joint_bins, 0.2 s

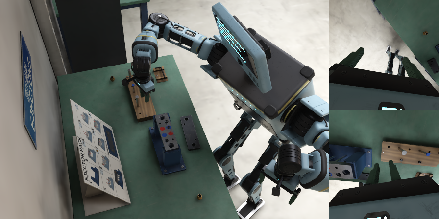R joints 145 70 -104 117 102 -95 50, 433 -355 163, 0 0 -100, -7 -100 0, 27. L joints 145 72 -82 115 -67 115 -121, 387 372 278, -1 0 -100, 17 -99 0, 110. Torso joints 375. Base. Camera 1078 646 1510, -38 -51 -77, -79 62 -1

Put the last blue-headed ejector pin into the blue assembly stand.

126 152 131 125 120 120 103 63 128 128 128 128 128 128 128 255 128 128 128 128
